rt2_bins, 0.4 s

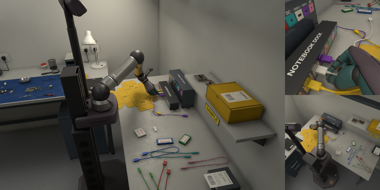R 507 324 881, 61 0 -79, 1 -100 0, 0, tips 15 37 124, 16 57 125, 6 44 74, -9 40 66, -21 39 59. Base. Camera 151 -1165 1819, 13 84 -53, 98 -17 -4

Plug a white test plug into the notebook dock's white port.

0 138 131 128 128 128 128 255 128 128 128 128 128 128 128 127 128 127 128 128 128 128 128 128 128 128
